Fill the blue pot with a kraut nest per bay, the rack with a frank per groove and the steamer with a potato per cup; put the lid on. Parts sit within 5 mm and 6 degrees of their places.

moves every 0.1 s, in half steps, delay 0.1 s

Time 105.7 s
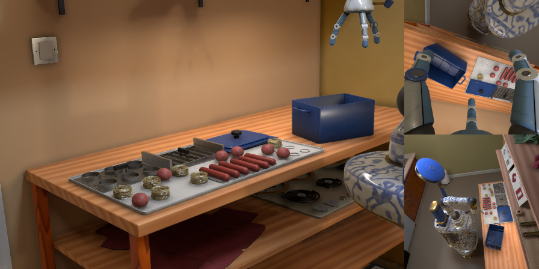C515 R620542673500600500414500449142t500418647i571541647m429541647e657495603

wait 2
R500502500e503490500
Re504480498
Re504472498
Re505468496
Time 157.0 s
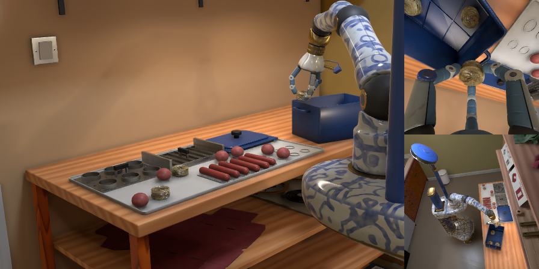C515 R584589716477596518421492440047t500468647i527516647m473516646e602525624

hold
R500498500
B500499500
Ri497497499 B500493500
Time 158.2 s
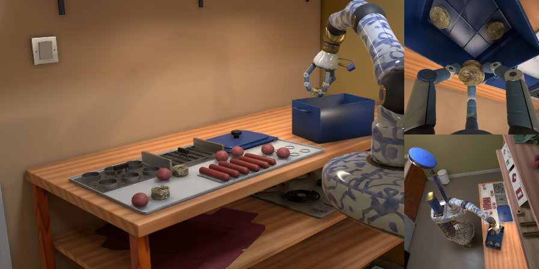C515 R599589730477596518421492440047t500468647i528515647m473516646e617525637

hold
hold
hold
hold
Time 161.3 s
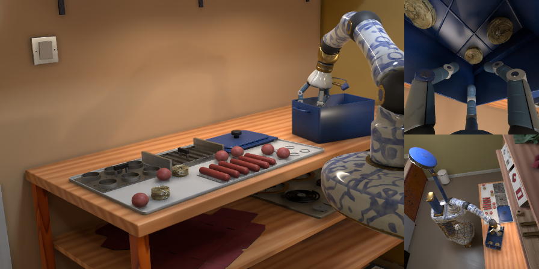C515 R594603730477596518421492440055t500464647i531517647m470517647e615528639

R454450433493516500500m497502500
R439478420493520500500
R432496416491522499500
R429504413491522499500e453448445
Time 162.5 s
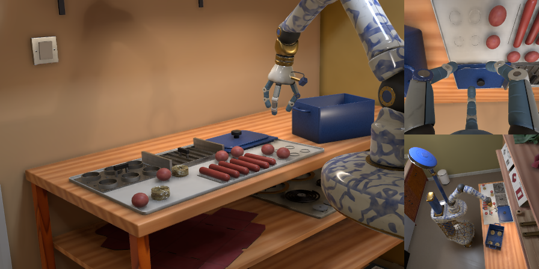C515 R554595679487598513402489482061t500462647i534519647m466519647e593497605

R429514416494522498500
R429514416494522498500
R431514417494522498500
R428514415494524498500
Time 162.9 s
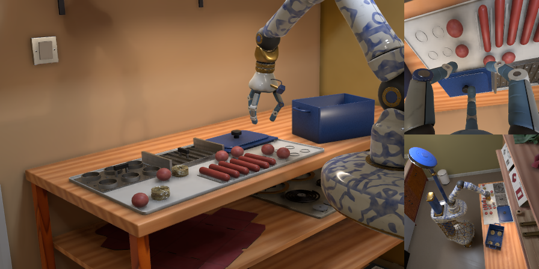C515 R540597662490599511401490497061t500462647i534519647m466519647e586495597

R429514416495522497500
R431514417497522498500
R429512416496522499500
R429512416496522499500
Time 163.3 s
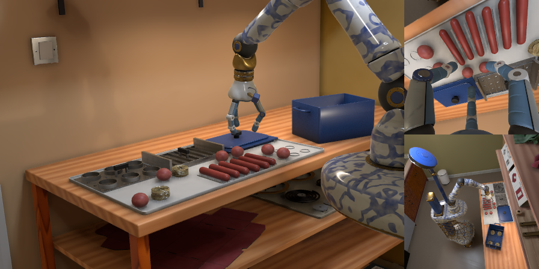C515 R523601641494599509402493517061t500462647i534519647m466519647e577496589

R429514416495522497500
R428514415497522498500
R429514416497522498500e453526460
R430514415497524498500
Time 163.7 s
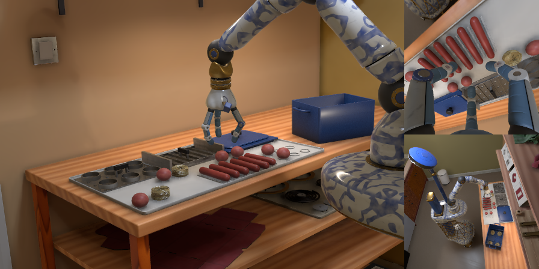C515 R507604622498600507406496534061t500462647i534519647m466519647e568500582

R432514416497522498500
R429514416497522498500
R428514415497522498500
R430516415498522499500
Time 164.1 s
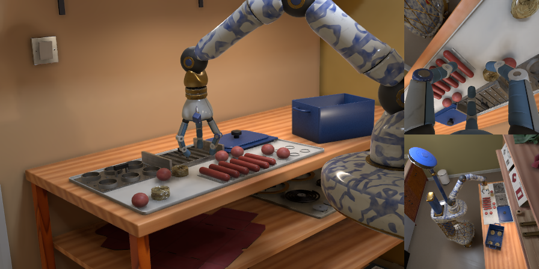C515 R491607603502600505414499550061t500462647i534519647m466519647e557508573

R430516415498522499500
R431514417498522496500
R435514425498520496500
R451510441498516499500
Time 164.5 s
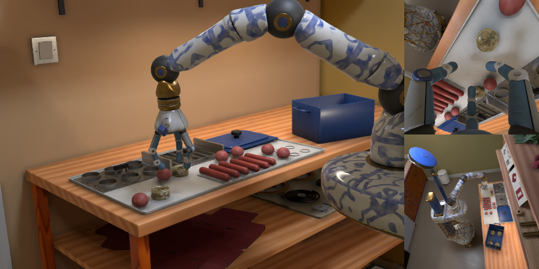C515 R476610585506600503423502564061t500461647i534519647m466519647e547520566

R469506461499510502500
R485502482
hold
R500500500500500500500
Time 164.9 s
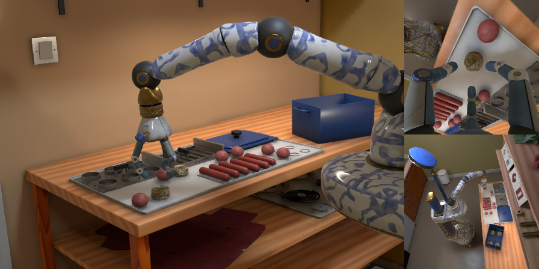C515 R468612575507600502429503571061t500461647i534519647m466519647e542529563

hold
hold
R500514500
R498530499
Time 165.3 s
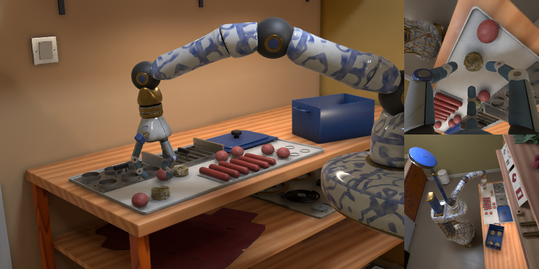C515 R468612575507600502429503571061t500461647i534519647m466519647e542529563

R497544500
R499550502t500504500i497498500m503498500
R500544500t500506500i495497500m504497500
R500528500t500506500i495497500m504497500
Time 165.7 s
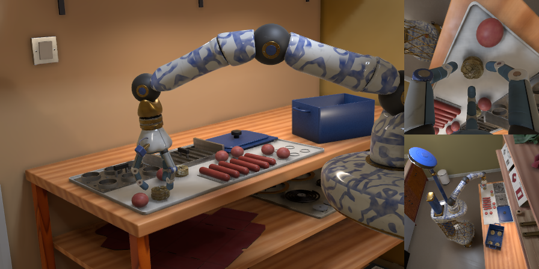C515 R468621575507600502429504571060t500462647i533519647m467519647e540534563

R500514500t500506500i495497500m505497500
Rt500506500i495497500m505498500
Rt500503500i495497500m505498500
Rt500503499i496498499m503498499
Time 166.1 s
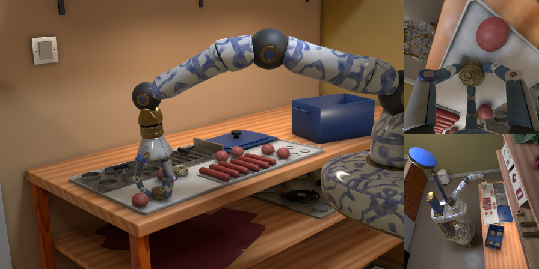C515 R468625575507600502429503571048t500469647i528516647m471516647e539536563

Ri496498498
hold
hold
hold
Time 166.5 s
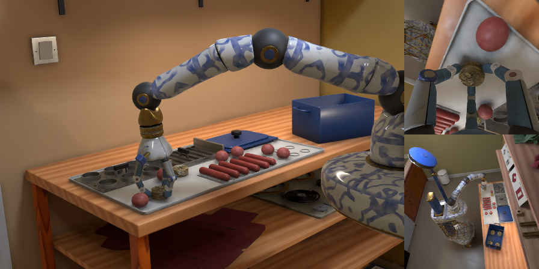C515 R468625575507600502429503571047t500470647i527516647m472516647e539535563

R502496501
R503480502
R507462507500502500500
R528452527500510500500
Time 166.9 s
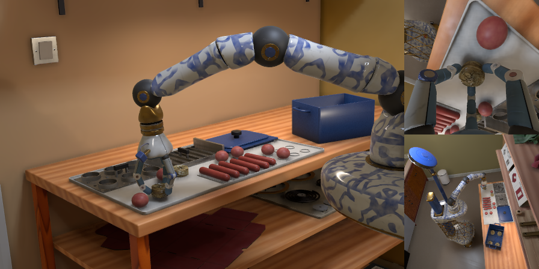C515 R468622576507600502429503571047t500470647i527516647m472516647e539534563

R550454550500516500500
R567464569497520500500
R573474573498522499500
R575480577498522499500e538448519
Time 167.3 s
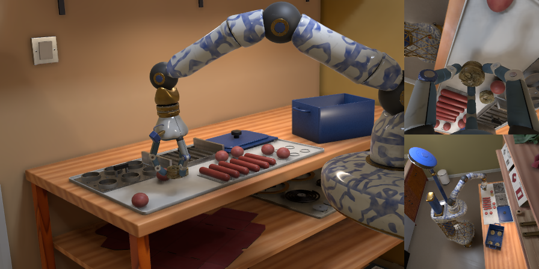C515 R478614585506600501437503578047t500470647i527516647m472516647e546521566

R576480576500522500500e535454520
R576480576501522498500
R575480577500522497500
R574482576498522499500
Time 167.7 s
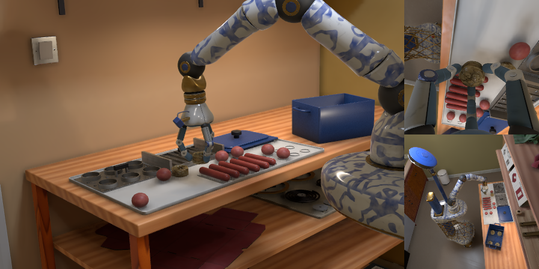C515 R496609604506600499453504588047t500470647i527516647m472516647e555510571

R574480576498524499500
R575480574500524497500
R575482574500522497500i498497499m504499499
R575482574500522497500
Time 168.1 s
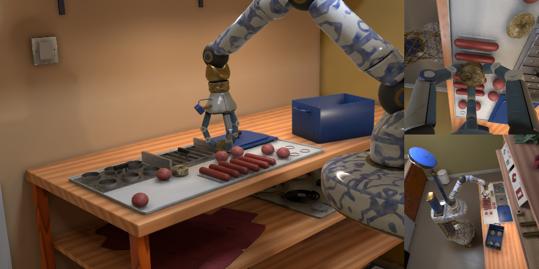C515 R511606618506600497468505594047t500470647i527516647m472516647e563503578

R575480574500522497500
R575480577501522498500
R574482576501522498500
R573482573500522497500
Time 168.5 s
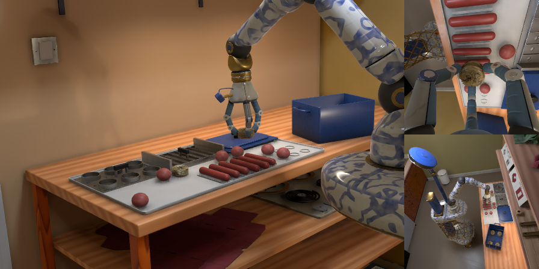C515 R528602635506600495484505599047t500470647i528515647m473516647e570499585

R575482574498522499500
R575482574498522499500
R575482574500522497500i496498499m502497499e511508532
R574482576500522497500e509510533
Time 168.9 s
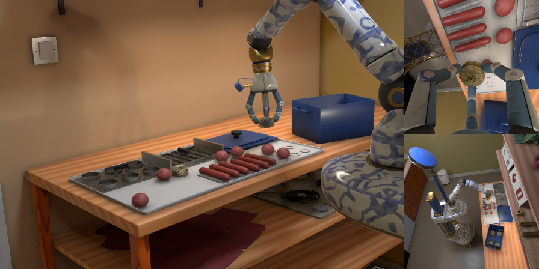C515 R546597654506600493503507600047t500470647i528515647m473516647e575499592

R572482575500522497500
R575480574500522497500
R575482574501522498500
R575484574501522498500
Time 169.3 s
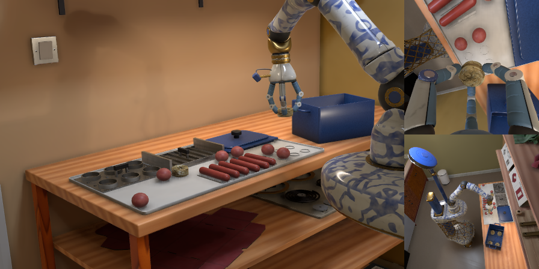C515 R563593670506599491520508598047t500469647i527516647m472515647e578502601

R576484576500522497500
R574486576500522497500
R574488576500522497500
R576492576500522497500
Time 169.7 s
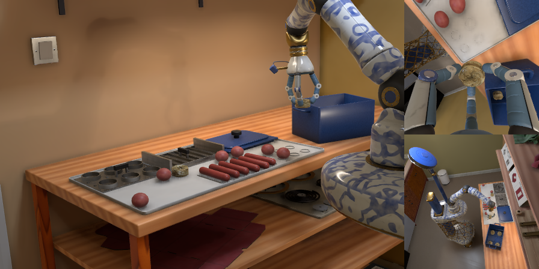C515 R579590687506599489537508593047t500469647i527516647m472515647e582508613

R575496574501522498500
R572496575501522498500
R567496569500520497500
R551500553500516497500
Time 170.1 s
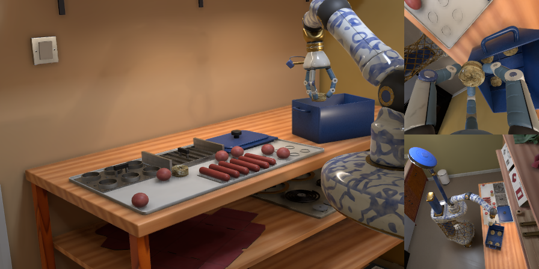C515 R594589701506599488551508586047t500469647i527516647m472515647e591519628

R535500534501510498500
R516498516
Ri497498499m504499499
hold
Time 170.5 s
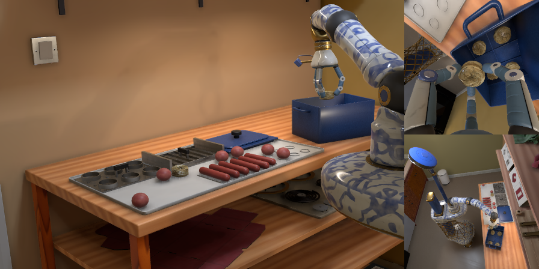C515 R602588710506599487558507581047t500469647i527516647m472515647e599529637

hold
B500499500
B501492500
B501480500
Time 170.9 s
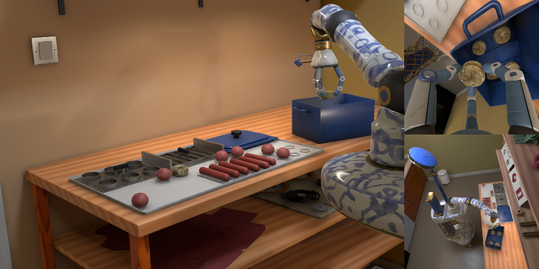C515 R602588710506599487557507582047t500470647i528516647m472516647e599529637

R502502504 B502469500
B502464500
B502467500
B501477500
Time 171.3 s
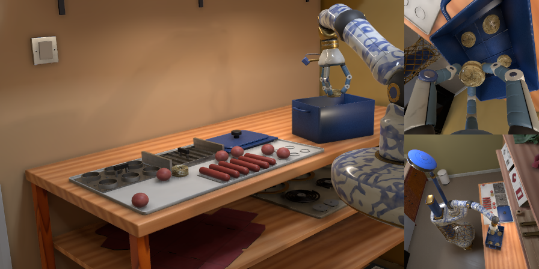C515 R612589720506599487557507582047t500470647i528516647m472516647e607529645

hold
hold
R498500496 B500500500
R502516497
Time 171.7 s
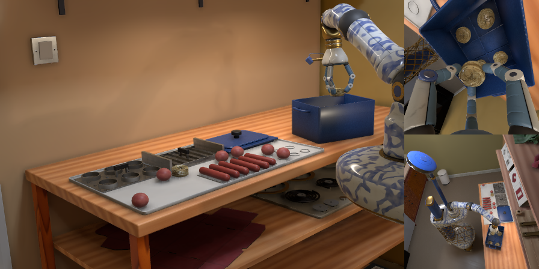C515 R614588722506599487557507582047t500470647i528516647m472516647e611529650

R505536493
R501558488
R501578488
R506592492
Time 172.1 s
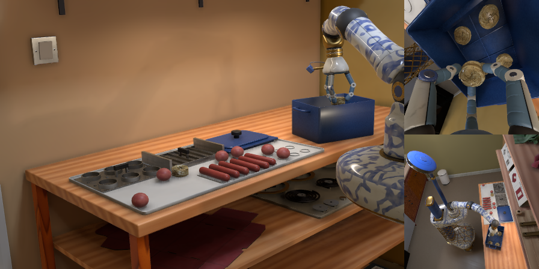C515 R615599721506599487557507582047t500470647i528516647m472516647e609528649

R506596492501502498500t500503499m503497499
R503584492
R503570492
R502550494
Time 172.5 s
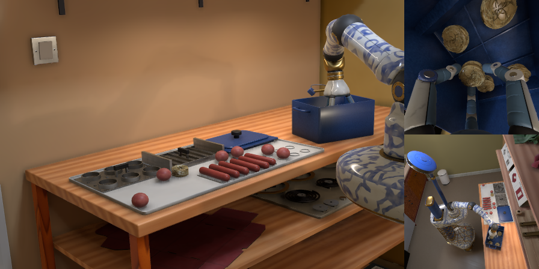C515 R616618720506599487558507581047t500470647i528516647m472516647e606532650

R502530497i498498499m502499499
R501512498t500501500i499499500m501500500
Rt500499500i501500500m499500500
R500500500t500498500i501501500m499500500
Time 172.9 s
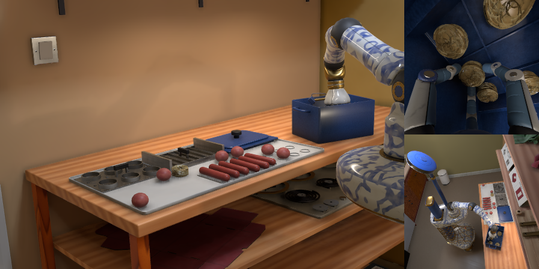C515 R616624719506599487558507581048t500469647i528516647m472516647e606535651

Rt500498500i502501500m498501500
Rt500497500i502501500m498501500
Rt500496500i502501500m497502500
Rm499501500
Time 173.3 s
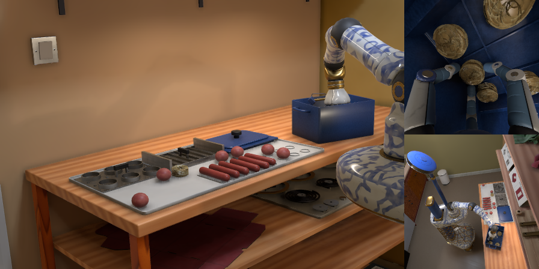C515 R616624719506599488558507581053t500466647i530517647m470517647e606535651

Ri501501500
hold
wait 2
R500478500
R499454502
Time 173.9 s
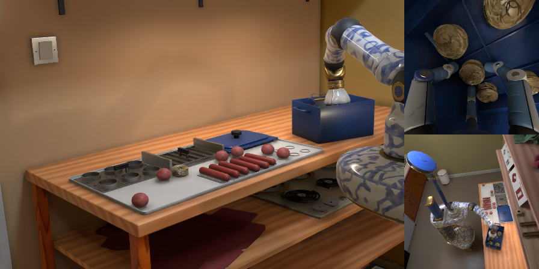C515 R616624719506599487558507581056t500464647i531518647m469518647e606535651

R498428503
R495408507
R491396509
R483400503499498502500t500498500i502501500m498501500
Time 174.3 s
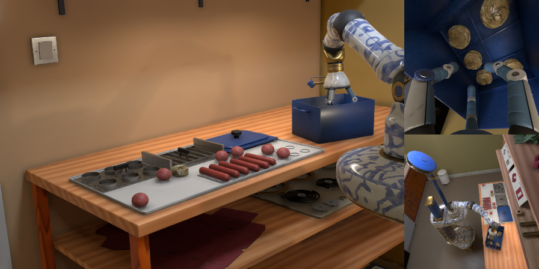C515 R615607720506599488558506581056t500464647i531518647m469518647e607529649

R459420481500490503500m498502500
R435448457500486503500i502501500
R418472443500484503500m499501500e451448444
R414494438502482504500e449454440
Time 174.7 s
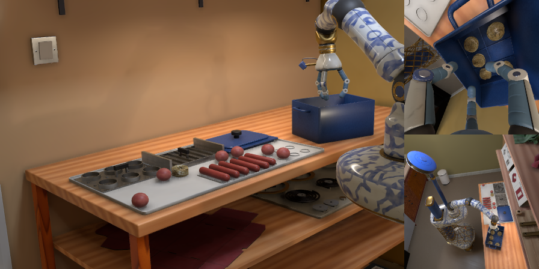C515 R605591714505599489552506585060t500462647i533519647m467519647e604520642

R414502435502480504500
R415502433500480503500
R414504435500482503500
R412506434502482504500
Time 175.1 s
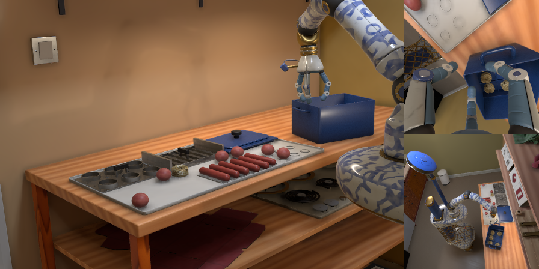C515 R586592700504600492538506592061t500462647i533519647m467519647e595510629

R412506434502480504500
R412508434502480504500
R414512438502482504500
R414514435502482504500
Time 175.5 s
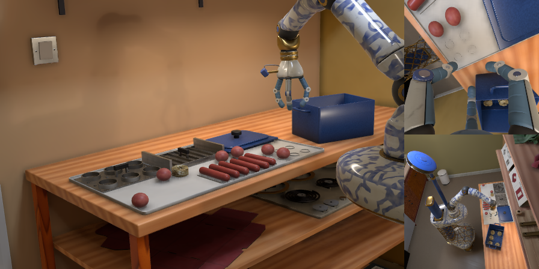C515 R566594685503600495524505597061t500462647i533519647m467519647e589505618

R414516435503482502500
R415516436503480502500
R414516438502480501500
R414518435500482503500
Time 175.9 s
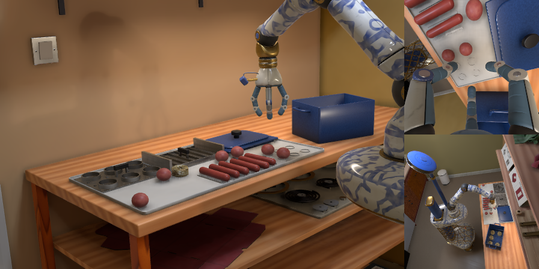C515 R547597671502600498509502600061t500462647i533519647m467519647e584503609

R414518435502482504500
R415518436503480502500
R415518436503480502500
R413518436503480502500e464520468
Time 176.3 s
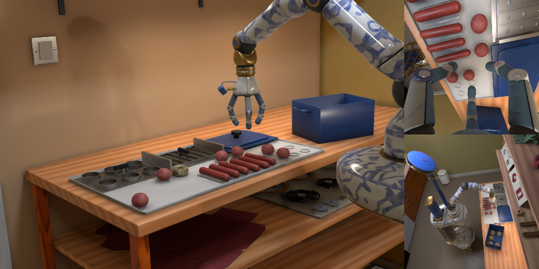C515 R528602657501600500494501600061t500462647i533519647m467519647e577506603

R414518435503482502500e461524468
R415518436503482502500e465528470
R415518436503480502500
R415518436503480502500
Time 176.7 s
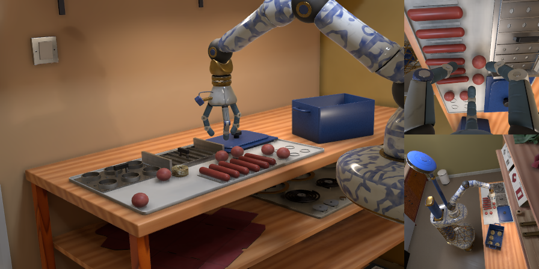C515 R508606643500600502480498598061t500462647i533519647m467519647e569511596

R414518435503482502500
R414518435503482502500
R417518437503482502500
R424518442503482502500
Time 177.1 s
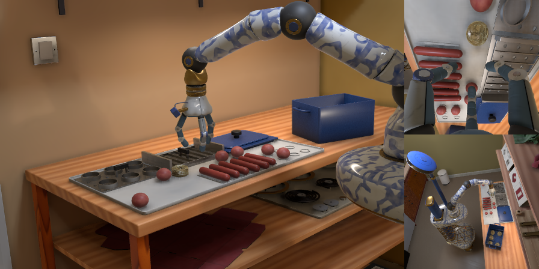C515 R489609628499600505466495594061t500462647i533519647m467519647e560521591

R441514456503486502500
R462508471500490503500
R481502485500496503500
hold
